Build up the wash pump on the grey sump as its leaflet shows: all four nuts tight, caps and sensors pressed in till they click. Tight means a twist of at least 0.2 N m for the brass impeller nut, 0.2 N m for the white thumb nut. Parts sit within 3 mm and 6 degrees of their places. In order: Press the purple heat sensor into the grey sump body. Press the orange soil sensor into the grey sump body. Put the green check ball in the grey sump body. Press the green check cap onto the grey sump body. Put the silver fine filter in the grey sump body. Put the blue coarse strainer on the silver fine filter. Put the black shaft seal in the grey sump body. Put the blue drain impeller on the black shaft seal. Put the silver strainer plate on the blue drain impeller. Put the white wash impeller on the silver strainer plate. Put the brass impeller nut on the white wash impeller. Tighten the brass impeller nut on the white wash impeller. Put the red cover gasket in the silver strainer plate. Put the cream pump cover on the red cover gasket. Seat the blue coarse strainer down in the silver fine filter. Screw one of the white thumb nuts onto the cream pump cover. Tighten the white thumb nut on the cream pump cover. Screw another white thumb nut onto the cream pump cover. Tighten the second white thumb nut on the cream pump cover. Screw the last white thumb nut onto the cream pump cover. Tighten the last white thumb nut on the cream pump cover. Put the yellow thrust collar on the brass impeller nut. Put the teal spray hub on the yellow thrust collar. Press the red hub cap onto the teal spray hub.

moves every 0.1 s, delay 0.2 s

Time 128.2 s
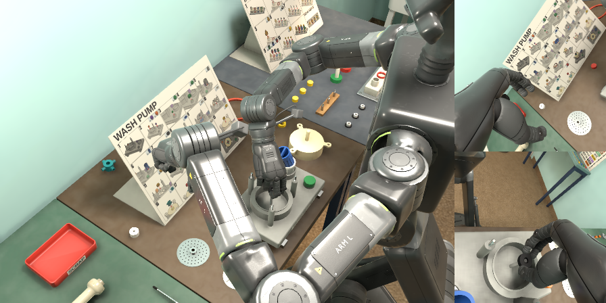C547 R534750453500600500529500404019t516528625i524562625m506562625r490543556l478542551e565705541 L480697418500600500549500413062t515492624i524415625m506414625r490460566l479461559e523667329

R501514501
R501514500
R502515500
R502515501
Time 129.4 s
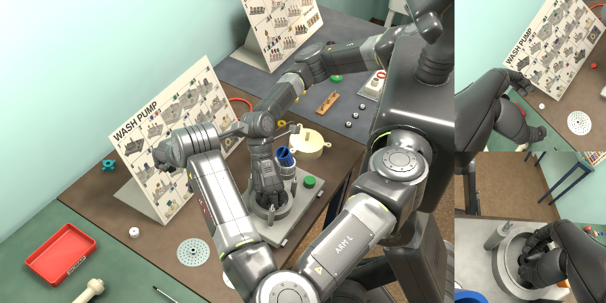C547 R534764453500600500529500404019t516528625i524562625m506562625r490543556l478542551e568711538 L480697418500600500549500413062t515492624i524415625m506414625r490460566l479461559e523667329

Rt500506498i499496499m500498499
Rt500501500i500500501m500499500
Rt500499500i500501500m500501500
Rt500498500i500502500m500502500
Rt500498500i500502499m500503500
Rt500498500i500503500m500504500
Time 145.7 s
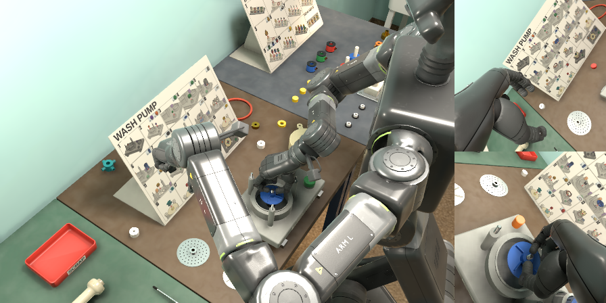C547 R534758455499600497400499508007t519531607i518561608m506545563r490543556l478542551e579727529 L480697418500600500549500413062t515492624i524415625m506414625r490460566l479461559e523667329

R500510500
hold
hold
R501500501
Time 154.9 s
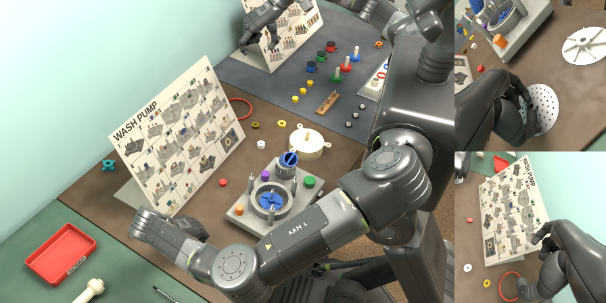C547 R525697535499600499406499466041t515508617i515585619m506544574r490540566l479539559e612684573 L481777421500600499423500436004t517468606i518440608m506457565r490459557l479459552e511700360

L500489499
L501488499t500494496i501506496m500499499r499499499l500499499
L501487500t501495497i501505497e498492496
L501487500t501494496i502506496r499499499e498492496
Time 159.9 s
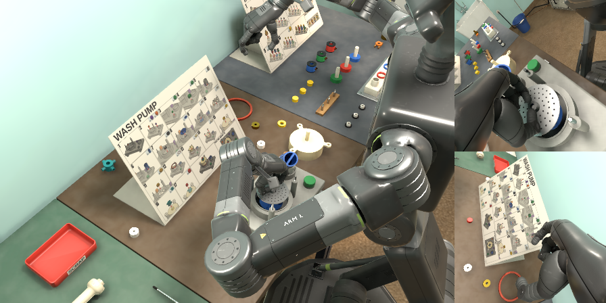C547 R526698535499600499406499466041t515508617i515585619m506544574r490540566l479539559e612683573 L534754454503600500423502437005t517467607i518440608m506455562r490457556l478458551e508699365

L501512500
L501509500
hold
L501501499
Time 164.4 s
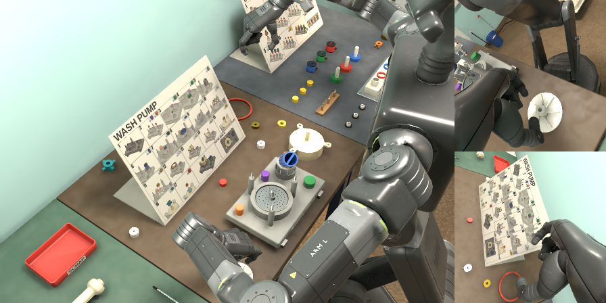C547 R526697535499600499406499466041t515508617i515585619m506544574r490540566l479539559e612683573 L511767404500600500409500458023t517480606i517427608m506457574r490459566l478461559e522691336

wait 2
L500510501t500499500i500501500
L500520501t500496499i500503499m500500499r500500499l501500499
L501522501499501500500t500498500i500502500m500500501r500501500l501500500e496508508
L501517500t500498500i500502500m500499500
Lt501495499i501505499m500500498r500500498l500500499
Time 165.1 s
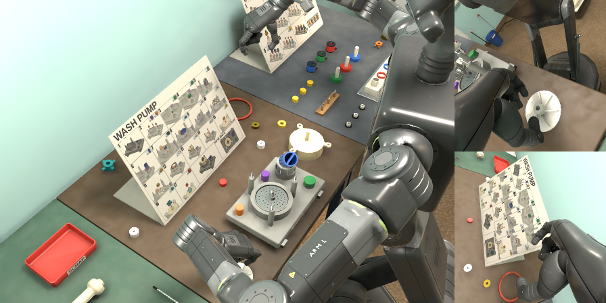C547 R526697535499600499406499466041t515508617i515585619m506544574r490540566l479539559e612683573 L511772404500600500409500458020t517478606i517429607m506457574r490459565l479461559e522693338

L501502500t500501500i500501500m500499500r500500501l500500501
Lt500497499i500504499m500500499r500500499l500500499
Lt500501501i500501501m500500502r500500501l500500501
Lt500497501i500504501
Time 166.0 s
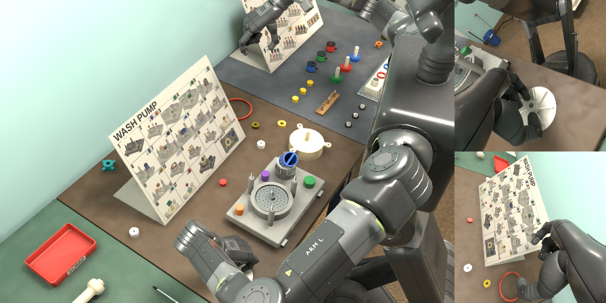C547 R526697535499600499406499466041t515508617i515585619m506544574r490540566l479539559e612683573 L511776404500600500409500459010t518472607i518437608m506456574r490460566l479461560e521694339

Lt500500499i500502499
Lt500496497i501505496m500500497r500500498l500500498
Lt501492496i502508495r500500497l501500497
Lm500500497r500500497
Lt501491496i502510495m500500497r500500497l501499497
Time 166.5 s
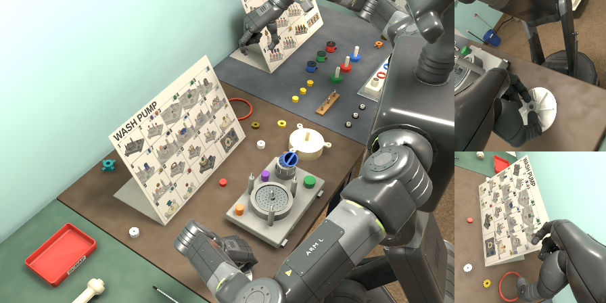C547 R526697535499600499406499466041t515508617i515585619m506544574r490540566l479539559e612683573 L511776404500600500409500459007t518470606i518440607m506456573r490460565l478461559e521694339

Lm500500497r500500497
Lt500492496m500500497r500500497l500500498
Lm500500497r500500497l500500498
L500499500
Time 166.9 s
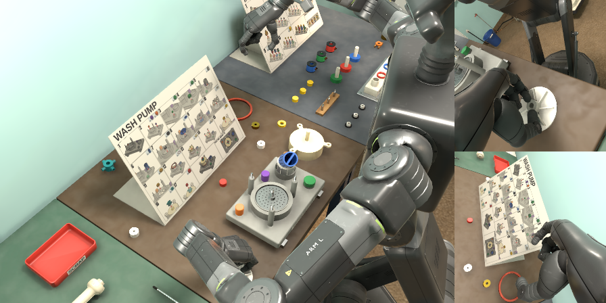C547 R526697535499600499406499466041t515508617i515585619m506544574r490540566l479539559e612683573 L511776404500600500409500459006t518469606i519439608m506456569r490460561l479460555e521694339

L500498500m500500497r500499497l500499498
L500496500
L501493500
L501490500m500499498r500499499l500499499
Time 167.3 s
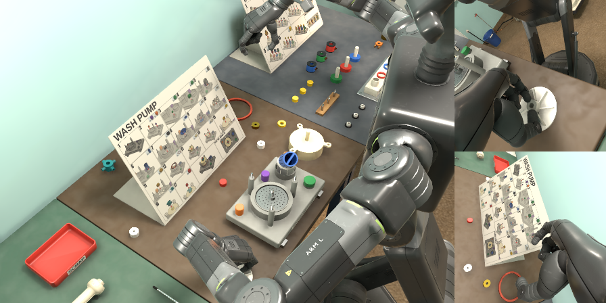C547 R526697535499600499406499466041t515508617i515585619m506544574r490540566l479539559e612683573 L511775404500600500409500459006t518469607i519439608m506456565r490460558l479460553e521694338

L501489500
L500488500
L500488500r499499499l500499499
L500489499
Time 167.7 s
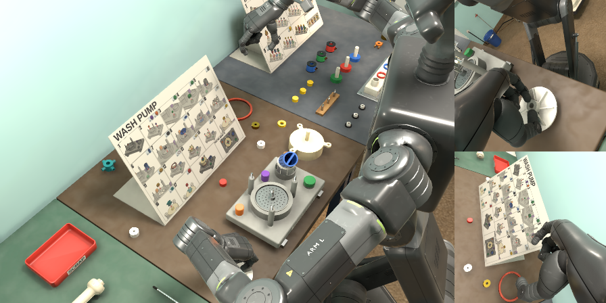C547 R526697535499600499406499466041t515508617i515585619m506544574r490540566l479539559e612683573 L511772404500600500409500459006t518469607i519439608m506455563r490459557l478459552e521692337

hold
hold
hold
hold
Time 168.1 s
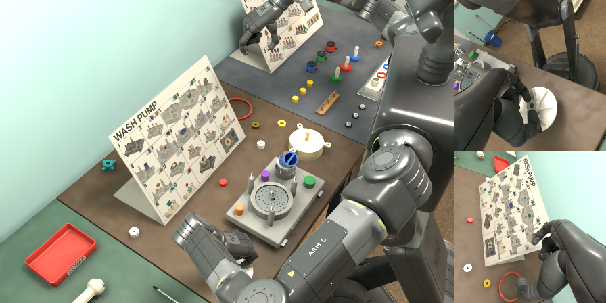C547 R526697535499600499406499466041t515508617i515585619m506544574r490540566l479539559e612683573 L511769404500600500409500459006t518469607i519439608m506455563r490458556l478458551e522691337

hold
L501485501
L502470503
L507461514500498501500
L513461526500496500500
L518464537500495500500e489494510
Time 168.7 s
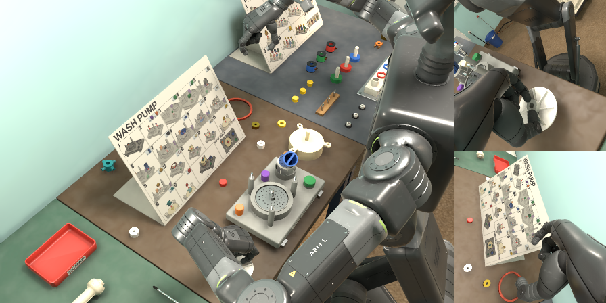C547 R525697535499600499406499466041t515508617i515585619m506544574r490540566l479539559e612683573 L511761405500600500409500459006t518469607i519439608m506455563r490458556l478458551e522688335

L520469541500495500500
L521472544500495500500
L521473544500495500500
L521472544500495500500
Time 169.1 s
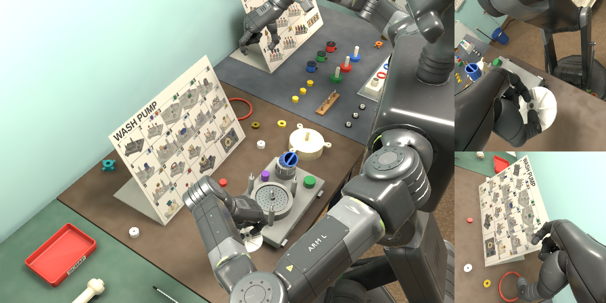C547 R526697535499600499406499466041t515508617i515585619m506544574r490540566l479539559e612683573 L518748420499600499412499453006t518469607i519439608m506455563r490458556l478458551e516687341

L521473544500495500500
L522474545501495500500e481500535
L522478544501495500500e482499538
L520493540500495500500e486503537
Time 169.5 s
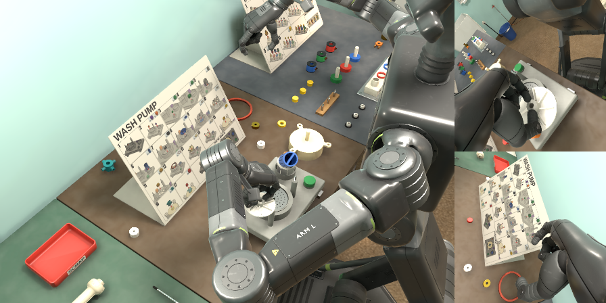C547 R526698535499600499406499466041t515508617i515585619m506544574r490540566l479539559e612683573 L526737438499600498416498446006t518469607i519439608m506455563r490458556l478458551e509688354

L517510535500496499500e492512534
L511526521e499516520
L504532507501499500500
L501530499
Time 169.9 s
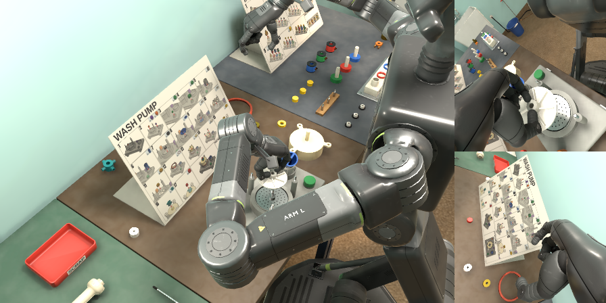C547 R526698535499600499406499466041t515508617i515585619m506544574r490540566l479539559e612683573 L534736454500600498419499442006t518469607i519439608m506455563r490458556l478458551e505692368

L500523498
L501513498
hold
L500500499
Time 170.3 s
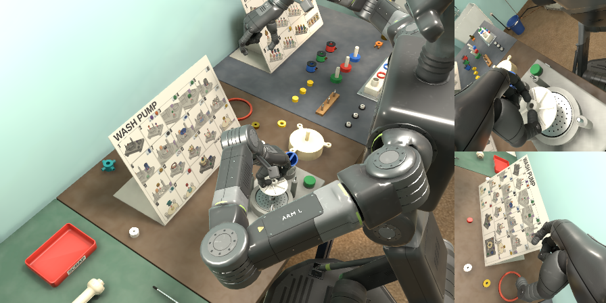C547 R526697535499600499406499466041t515508617i515585619m506544574r490540566l479539559e612683573 L534748455500600499419499441006t518469607i519439608m506455563r490458556l478458551e507696367

L500499499
hold
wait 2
L501499498
hold
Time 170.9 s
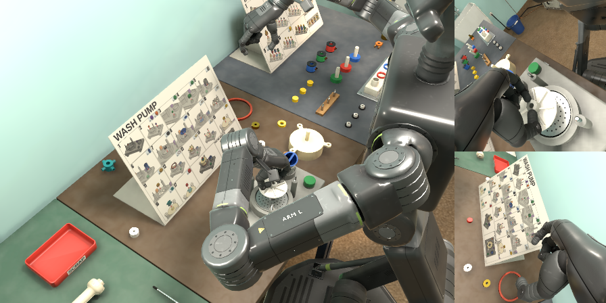C547 R526698535499600499406499466041t515508617i515585619m506544574r490540566l479539559e612683573 L534748455499600499419499441006t518469607i519439608m506455563r490458556l478458551e507696367

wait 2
L500501498
L500503497499500500500
L500503497
hold
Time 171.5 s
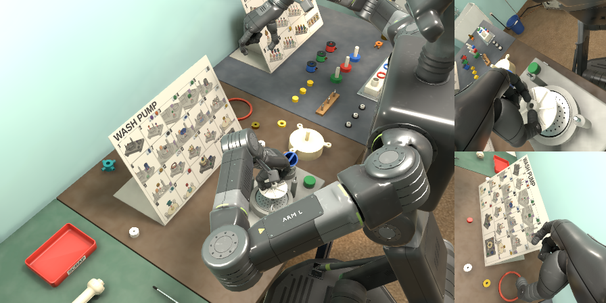C547 R526698535499600499406499466041t515508617i515585619m506544574r490540566l479539559e612683573 L534749454499600498419499441006t518469607i519439608m506455563r490458556l478458551e507697367

L500501499
L500502499
L501503499
L501502499
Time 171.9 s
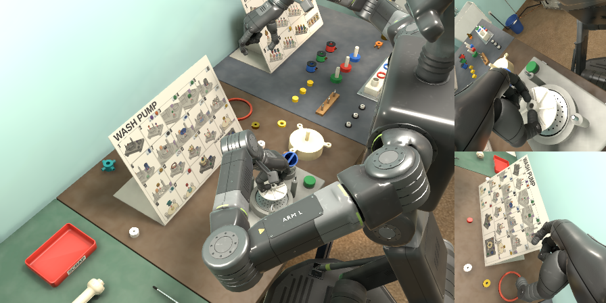C547 R526698535499600499406499466041t515508617i515585619m506544574r490540566l479539559e612683573 L534750454499600498419498441006t518469607i519439608m506455563r490458556l478458551e507697367

L501502499
L500502499
hold
hold
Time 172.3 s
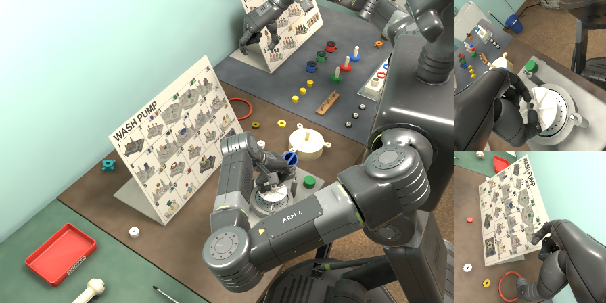C547 R526698535499600499406499466041t515508617i515585619m506544574r490540566l479539559e612683573 L534751454499600498419498441006t518469607i519439608m506455563r490458556l478458551e507698367

hold
L501505499
L501510499
L501512499
L500510499
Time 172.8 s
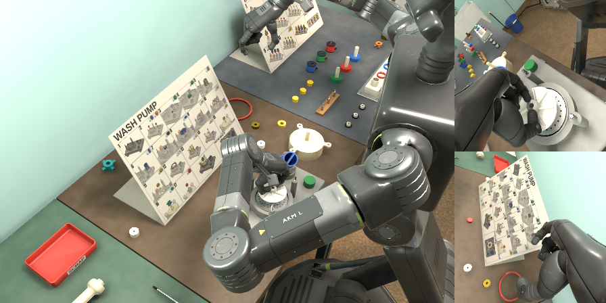C547 R526698535499600499406499466041t515508617i515585619m506544574r490540566l479539559e612683573 L534754454499600498419498441006t518469607i519439608m506455563r490458556l478458551e508699367

L500506498
hold
hold
Lt500494497i501509496r500499500
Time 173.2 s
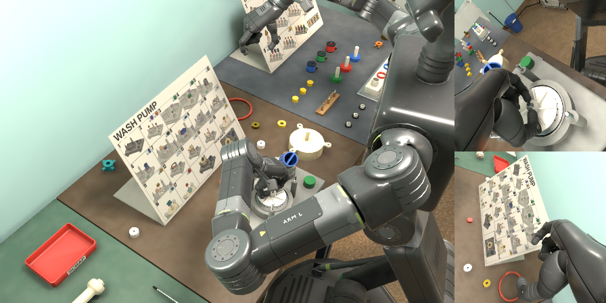C547 R526698535499600499406499466041t515508617i515585619m506544574r490540566l479539559e612683573 L534757454500600498419498441006t518469607i519439608m506455563r490458556l478458551e508700367

Lt500498499i500503499
Lt500501500i500499500r500501500
Lt500502500r500501500
Lt500503500i500498499
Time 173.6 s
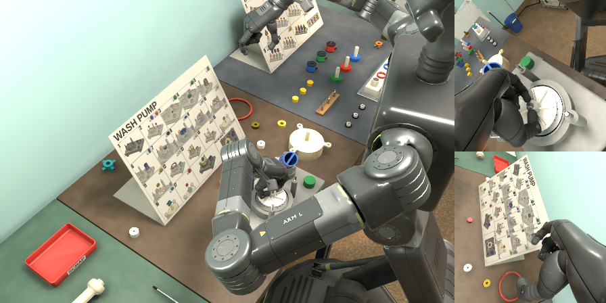C547 R526698535499600499406499466041t515508617i515585619m506544574r490540566l479539559e612683573 L534757454499600498419498441007t518469607i518439608m506455563r490458556l478458551e508700367

Lt500503500i500498500
Lt500505500i500493500m500500502r500500501l500501501
Lt499503500i499494500m500501505r500501504l501503503
Lm500500506l501503504
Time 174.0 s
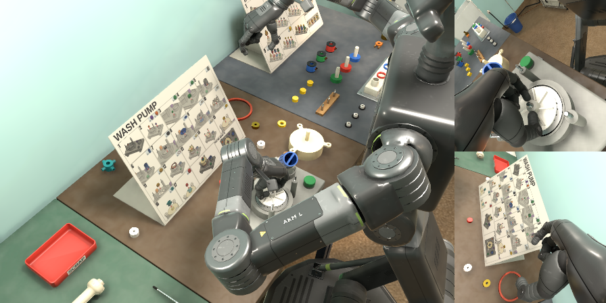C547 R526698535499600499406499466041t515508617i515585619m506544574r490540566l479539559e612683573 L534757454499600498419498441013t518473607i518435608m506455563r490458556l478458551e508700367

Lm500500506r500501507l501501505
R501501499500499500500t500502497i500497496 Lm500500506l500500503
R501512500500491500500t500505492i500495492 L501494499m500501505r500500504l500500502
R502526501500482500500 L500487499r500500502l500500502
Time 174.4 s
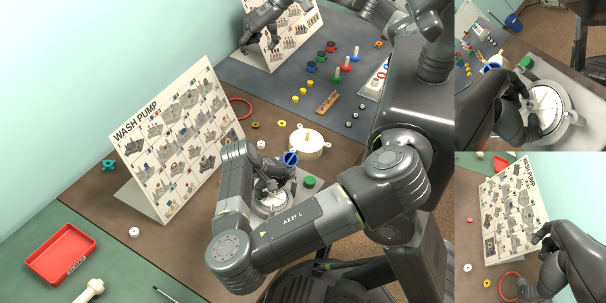C547 R526698535499600499406499466040t515509617i515584618m506544574r490540566l479539559e612683573 L534757454499600498419498441016t517475607i517431608m506456571r490460563l478460556e508700367

R502540503500473500500t501504493i501496493 L496477497500497500500r500500502
R502547504500469500500t501504496i501496496 L490471493500492500500t500503500i500498500l501500502
R502550503500466500500t500501501i500498500 L481466485501484500500t499508501i499492500
R502551502501465500500t500505500i500496499m500500498r500500498l500501499 L472465479501477500500t497513506i498487506e505475462
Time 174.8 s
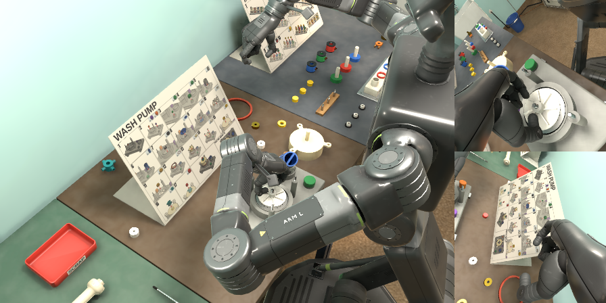C547 R526713537500600499423499437031t516515608i516578608m506544574r490540566l479539559e614688572 L532749453499600498422498437017t517475607i517431608m506457574r490460566l478461558e507696364

R502551502501464500500t500501499i500499499m500500501r500500501l500500501 L467464475501473500500t497513510i498486510
R503552503501464500500t501504498i501496498m500500499r500500499l500500499 L464463474500472500500t499509508
R503551504500464501500t500497500i500501500m500500501r500500501l500500501 L465464474500472500500t499504504i500497504
R503553504500464501500t500499499 L465464474500472500500t500502502
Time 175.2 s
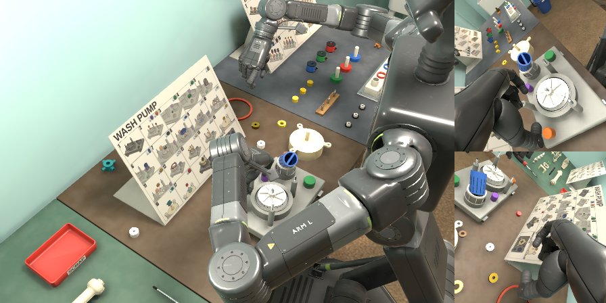C547 R527734538501600499462500408026t516518607i516575607m506544574r490540566l478539559e608697568 L520734444500600499449499414039t514490616i515415617m506457574r490460566l479461559e511686349

R502550504501465501500 L466465475501472500500t500501501
R502547504501467500500 L465465475501472500500
R502541503501471500500 L466465475500472500500t501500500
R502536502501475500500 L465464475500472500500
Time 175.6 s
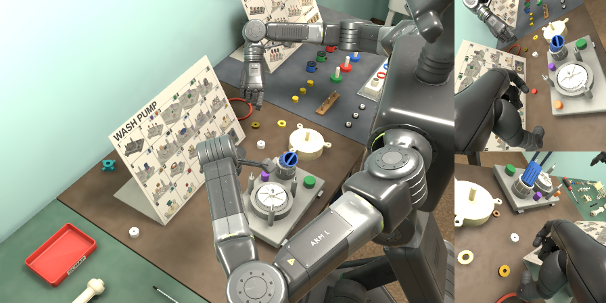C547 R528755540501600499510499400028t516517606i516576607m506544574r490540566l478539560e597704562 L505720434500600500486500401041t515492617i515415618m506457574r490460566l479461559e518678336

R502528502501480501500 L467465476500473500500
R502521502500485501500 L468466476500474501500
R502512501500491500500 L471469479500476501500
L476475483500480500500
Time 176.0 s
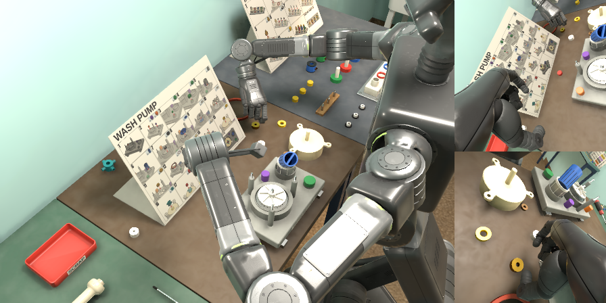C547 R528768541500600500539499408028t516517606i516576607m506544574r490540566l478539560e589708557 L491706424500600500525500403041t515492617i515415618m506457574r490460566l479461559e523671329

L481479486500484500500
L486484489500488501500e502492498
L493491494500493501500
hold
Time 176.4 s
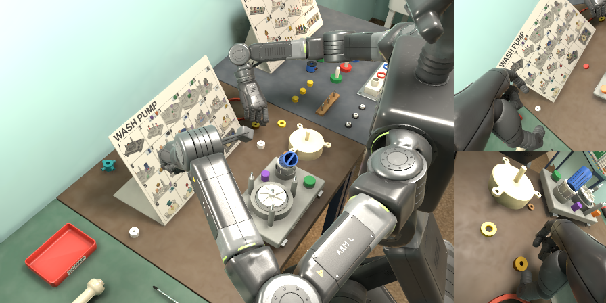C547 R528769541501600500541500409028t516517606i516576607m506544574r490540566l478539560e588708556 L482698418500600500547500412041t515492617i515415618m506457574r490460566l479461559e525668328

hold
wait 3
R500499501 L503499502
hold
hold
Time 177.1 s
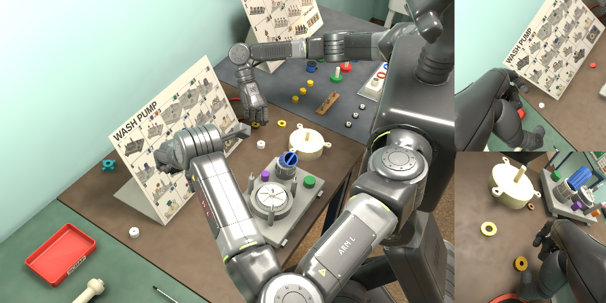C547 R528769541501600500541500409028t516517606i516576607m506544574r490540566l478539560e588708556 L481697417500600500549500413041t515492617i515415618m506457574r490460566l479461559e525668327

hold
R500510499500500501500t500502500
R499520499t500503500i500497500m500500499r500500499l501500499
R499523499500499501500t500501500i500498500m500500501r500500501l501500500
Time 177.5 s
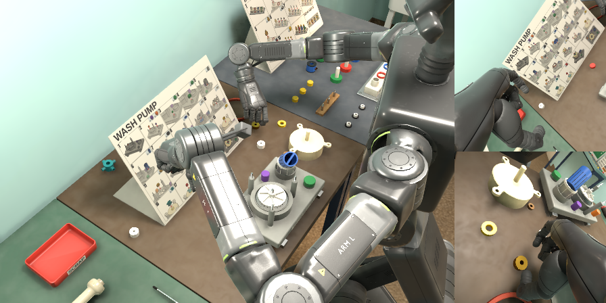C547 R528770541500600500541500409027t516518606i516576607m506544574r490540566l478539560e588708556 L482697418500600500549500413041t515492617i515415618m506457574r490460566l479461559e525668328

R500516500t500501500m500499500r500499500
R501509500t501504499i501496499m500500499r500500498l500500499
Rt501500500i500499500m499500500r499500500l500499500
Rt500502500i500497500m500500499r500500499l500500499
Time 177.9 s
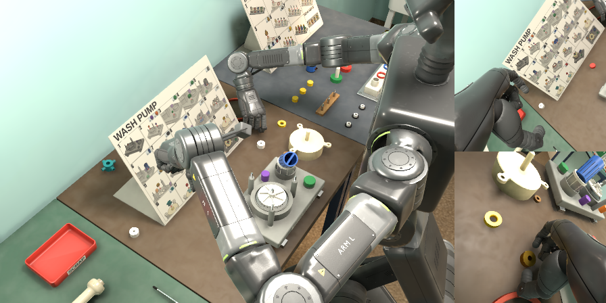C547 R527778541500600500542500409023t516520606i517573607m506543574r490540566l479539559e586711553 L482697418500600500549500413041t515492617i515415618m506457574r490460566l479461559e525668328

Rt500503499i500496499m500500497r500500497l500500497
Rt500506499i501494498l501500497
Rt500501501i500499501m500500502r500500502l500500502
Rt501502501i500497502l500500503
Rt501502501i500497502
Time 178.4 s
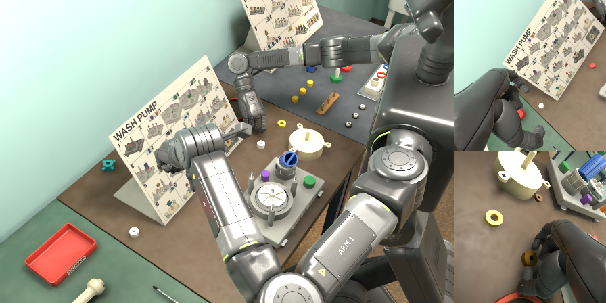C547 R527778541500600500542500409016t516525605i517567606m506544571r490540562l479539557e586711553 L482697418500600500549500413041t515492617i515415618m506457574r490460566l479461559e525668328

Rt501504500i501495500
Rt501504500i501494500
Rt500500499i500498499
Rt500503498i500496497m500500498r500501498l500500498
